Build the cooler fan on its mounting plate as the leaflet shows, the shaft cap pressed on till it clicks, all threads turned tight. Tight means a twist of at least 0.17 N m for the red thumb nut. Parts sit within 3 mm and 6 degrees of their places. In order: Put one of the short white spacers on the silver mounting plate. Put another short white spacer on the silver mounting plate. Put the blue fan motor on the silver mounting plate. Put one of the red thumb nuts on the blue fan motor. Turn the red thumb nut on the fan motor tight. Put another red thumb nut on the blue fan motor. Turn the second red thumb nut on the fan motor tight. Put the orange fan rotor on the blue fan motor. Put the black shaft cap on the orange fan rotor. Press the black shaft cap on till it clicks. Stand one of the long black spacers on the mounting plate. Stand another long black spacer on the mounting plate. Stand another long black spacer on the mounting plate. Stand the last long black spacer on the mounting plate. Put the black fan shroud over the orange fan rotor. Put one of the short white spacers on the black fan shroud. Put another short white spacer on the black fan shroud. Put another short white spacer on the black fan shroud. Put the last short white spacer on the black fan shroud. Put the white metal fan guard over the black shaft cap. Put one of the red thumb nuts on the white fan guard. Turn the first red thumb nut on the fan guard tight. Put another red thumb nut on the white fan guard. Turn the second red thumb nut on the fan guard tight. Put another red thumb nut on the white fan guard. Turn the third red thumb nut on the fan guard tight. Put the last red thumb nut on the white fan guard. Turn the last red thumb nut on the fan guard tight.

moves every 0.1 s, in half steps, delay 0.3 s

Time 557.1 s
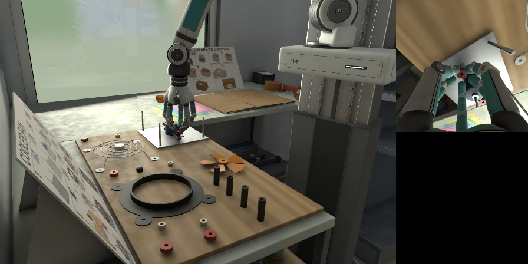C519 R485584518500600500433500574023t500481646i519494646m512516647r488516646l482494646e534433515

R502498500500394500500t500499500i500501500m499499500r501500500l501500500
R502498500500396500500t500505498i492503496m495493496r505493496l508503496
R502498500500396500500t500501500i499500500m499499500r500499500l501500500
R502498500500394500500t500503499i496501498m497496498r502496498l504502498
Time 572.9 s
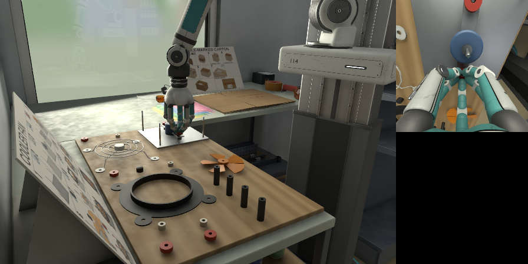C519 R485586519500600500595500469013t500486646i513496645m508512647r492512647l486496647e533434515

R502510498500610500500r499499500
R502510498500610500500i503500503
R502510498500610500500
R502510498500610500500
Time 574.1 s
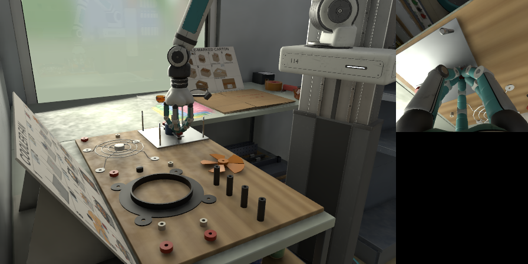C519 R485586518500600500411500454013t500486647i512495645m508511647r491512647l486495647e533434515

R502510502500610500500
R502510500500612500500i509500505l501500500
R504510501500612500500r501498500
R504510501500610498500i510500505
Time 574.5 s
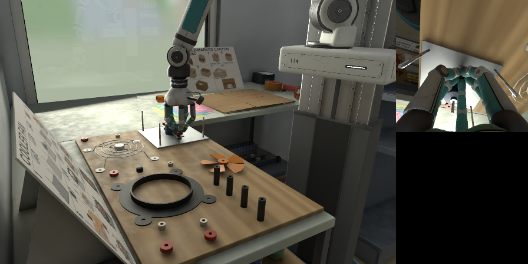C519 R485586518500600499402500521013t500486646i511496645m508511647r491512647l486495646e533434515

R504510501500610498500
R502510500500610498500i510500505r501498499
R504510501500610498500i511500505
R504510501500610498500l499500500
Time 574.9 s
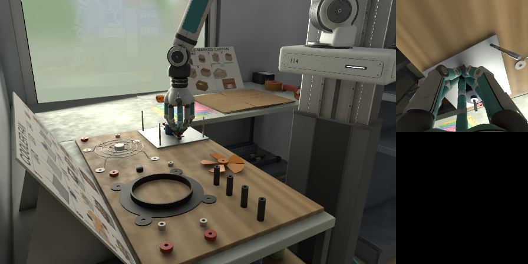C519 R485586518500600499455500589013t500486646i512496646m508511647r491512647l487495646e533434515

R504510501500610498500i511499505
R504510501500610498500i512499505
R504510501500610500500r501497498
R504510501500610500500
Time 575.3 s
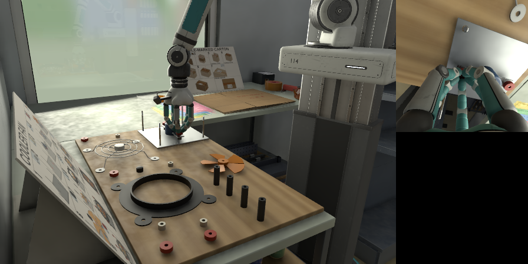C519 R485586518500600499522501597013t500486646i512496646m508511647r492512647l487495646e533434515

R504510501500610498500
R504510499498588498500i513499506
R504510499498546498500
R504510501i513498506
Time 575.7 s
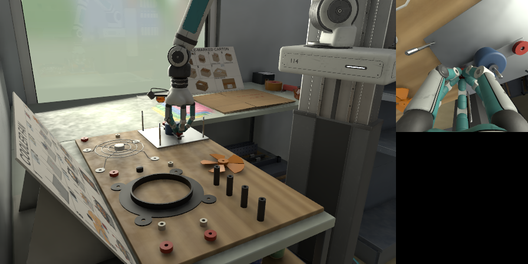C519 R485586519499600500585501553013t500486646i512496646m508511647r492512647l486495646e533434515

hold
hold
R504500501r501497499
R504492501500494500500i514498506
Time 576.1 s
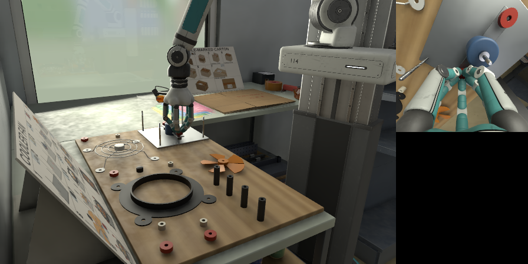C519 R485586518500600500599500516013t500486646i513496646m508512647r492512647l486495646e533434515

R502492500500458500500i508499504r500499500
R502494500500418500500i500499500r500501501
R502496500500398500500i497498498r499502501l501500500
R502498500500394500500i494500497
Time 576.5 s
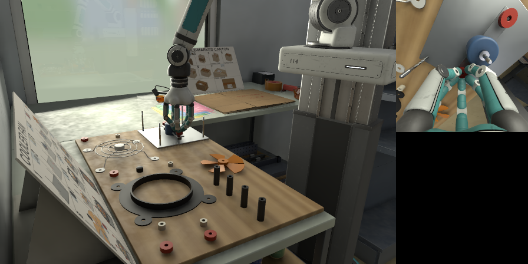C519 R485586518500600500598500522011t500486646i521496650m508512647r492509646l486495646e534434515

R502498500500392500500i494501497
R502498500498392500500
R502498500498392500500
R502500502500392500500
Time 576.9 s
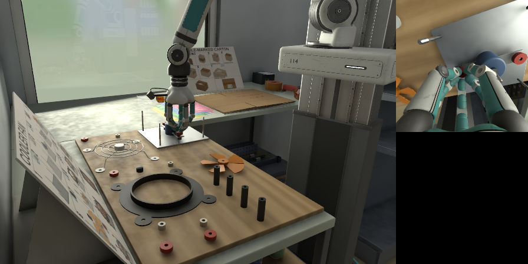C519 R485585518500600500558500582012t500486647i517495648m508512647r491511647l487495646e534433515

R502500500500392502500
R502498500500392502500
R502498500500394500500
R502498500500394500500
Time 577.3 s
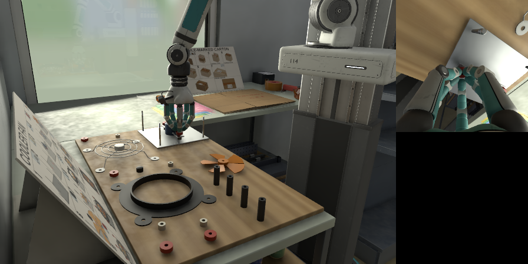C519 R485585518500600500472500596013t500486647i514496647m508512647r491511647l487495646e534433515

R502498500500392500500
R504498501500392500500
R502498500500392500500
R502498500500392500500
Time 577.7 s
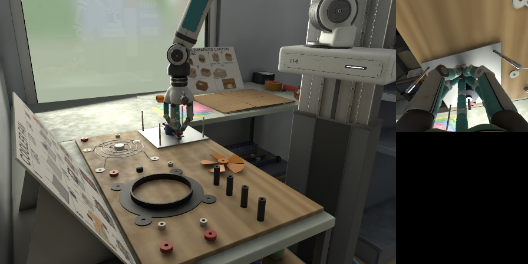C519 R485585518500600500412500548013t500486647i514496647m508512647r491511647l487495646e534433515

R502498500500392500500
R502500500500392502500
R502500500500392502500
R504498501500394500500
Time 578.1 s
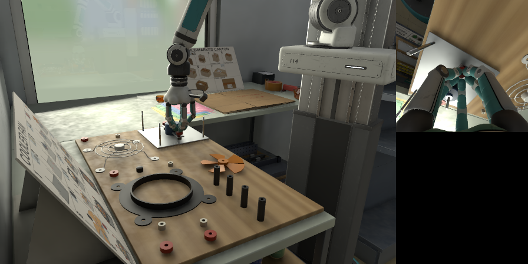C519 R485585518500600500402500480013t500486647i514496647m508512647r491511647l487495646e534433515

R502498500500394500500
R502498500500392500500
R502498500500392500500
R502498500500392502500
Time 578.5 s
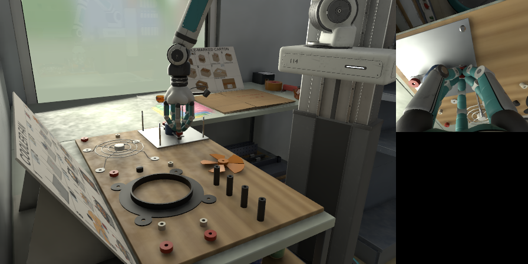C519 R485585518500600500445500417013t500486647i514496647m508512647r491511647l487495646e534433515

R502498500500392502500
R502498500500392500500
R502498500500392500500
R502498500500394502500
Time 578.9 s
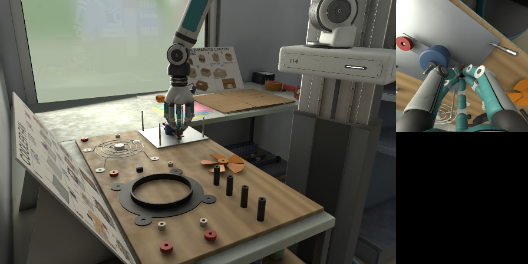C519 R485585519500600499531500405013t500486647i514496647m508512647r491511647l487495646e534433515

R504498501500394502500
R504506501500420500500
R502516500500462500500
R502516500500518500500
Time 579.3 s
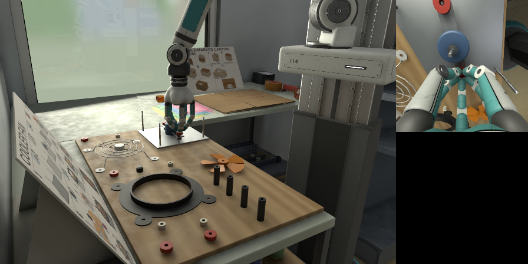C519 R485585518500600500589500454013t500486647i514496647m508512647r491511647l487495646e534433515

R502510500500570500500
R502510500500598500500
R502510500500608500500i499500499
R502510500500610500500
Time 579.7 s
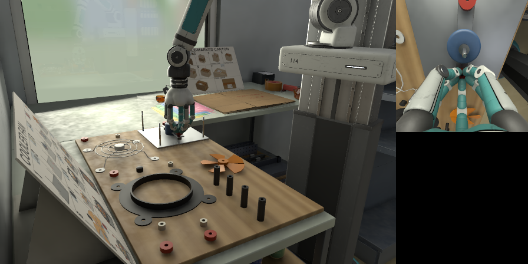C519 R485587518500600500586500449013t500486646i514496647m509511646r492512647l487496646e533434515

R502510500500608500500l500500501
R502510500500608500500
R502508500500610498500
R504510501500610498500
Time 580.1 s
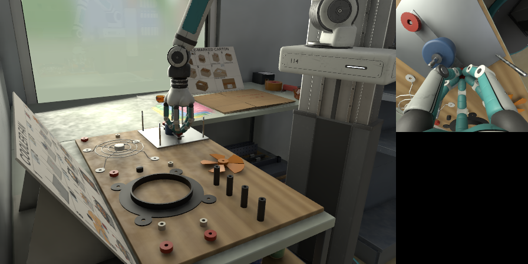C519 R485587518499600500526500404012t500486646i514495646m509511646r492512647l487496646e533434515

R504510501500608500500i499500500
R504510501500608500500l499499501
R504510501500610498500m498501501
R504508499498610498500t500500501
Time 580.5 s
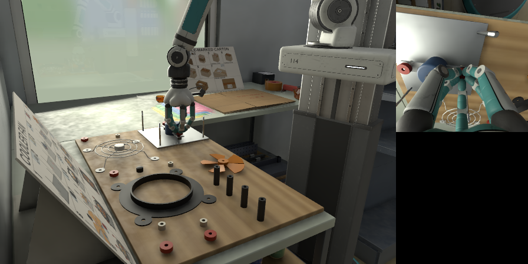C519 R485587519499600500451500413013t500486646i514495646m509511646r492512647l487496646e533434515

R504510499498608500500l499498501
R504510501500608500500m498502500r500500499
R504510501500610498500
R502510498500610498500m497502500
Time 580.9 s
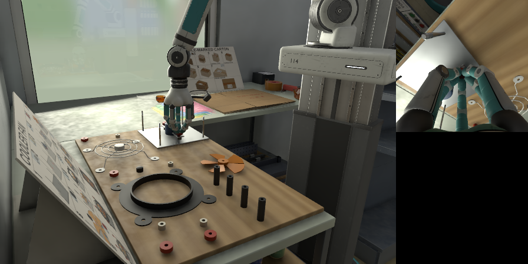C519 R485587519499600500404499473012t500486647i513495646m509510647r492512647l486497647e533434515

R502508500500594500500i501501500m497503500l499497500
R502508500500552500500m497503501r500500501
Rt500498500i501502501r499500501
Ri501502501l500496501
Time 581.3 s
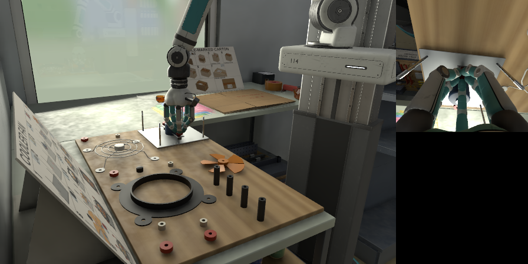C519 R485587519500600500411500545011t500487647i513494646m508511646r492512646l485498647e533434515

R500500500500500500500m498503501
Rl501496501
R502500500
Rt500501500i499499500m501500500l501499500
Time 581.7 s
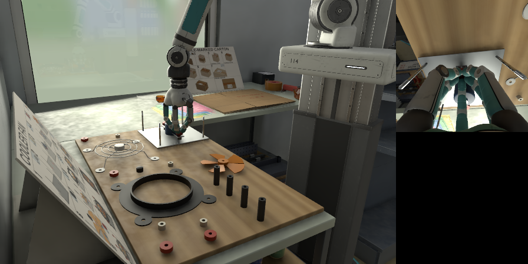C519 R484587519500600500414500551012t500485647i514496647m507511647r492511646l486495647e533434515

Rm502499499
Rl501500500
R502496500i500499499m501499500
R504490501l501501500
R504490501
Rl500502500
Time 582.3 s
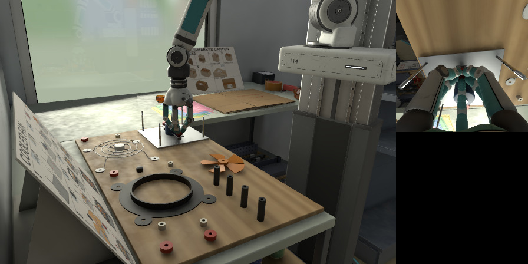C519 R484586519500600500414500551013t500486647i513496647m508512646r491511647l486494647e533434515

R504498499498474500500
R502498500498434500500
R502498500500408500500
R502498500500400502500
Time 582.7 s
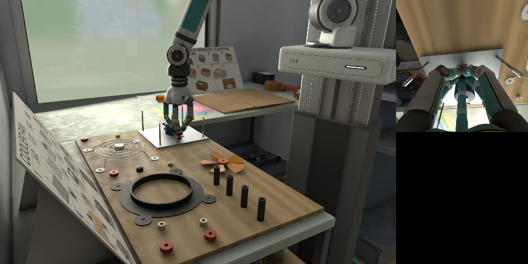C519 R485585518500600500411500545013t500486647i514495646m508512647r491511646l487495647e534433515

R502498500500398502500
R502498500500398500500
R502498500500398500500
R502498500500398500500
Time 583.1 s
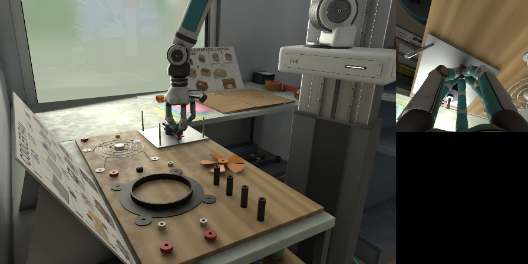C519 R485585518500600500403500476012t500486647i514495646m508512647r491511647l487496647e534433515

R502498500500398500500
R502498500500400502500
R502498500500400502500
R504498501500398500500
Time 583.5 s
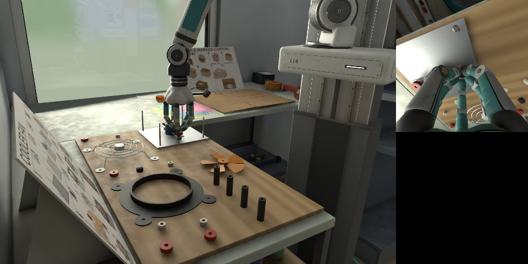C519 R485585519500600500446500416012t500486647i514495646m508512647r491511647l487496647e534433515

R502498500500398500500
R502500500500398500500
R502500500500398502500
R502498500500398502500
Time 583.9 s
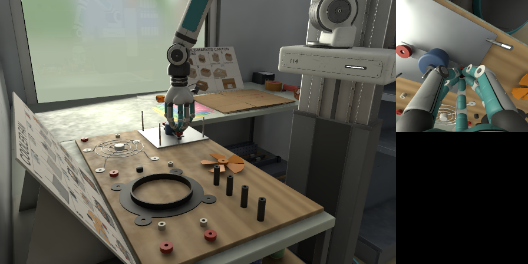C519 R485585518500600499517499401012t500486647i514495646m508512647r491511647l487496647e534433515

R502498500500400500500
R502498500500400500500
R502506500500424502500
R504516501500464502500
